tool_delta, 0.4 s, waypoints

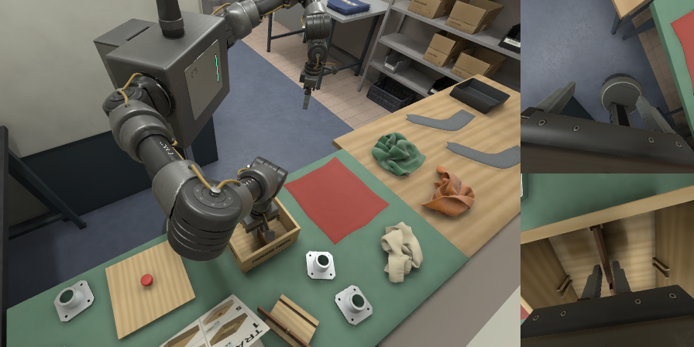R 20 752 383, 0 100 0, -85 0 -53, 20. L 224 626 946, 0 100 0, -23 0 -97, 110. Base. Camera 1639, 3 77 64, 100 -4 0

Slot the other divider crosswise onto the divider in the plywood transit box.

R500500488500500500503 L500500500 B500500500
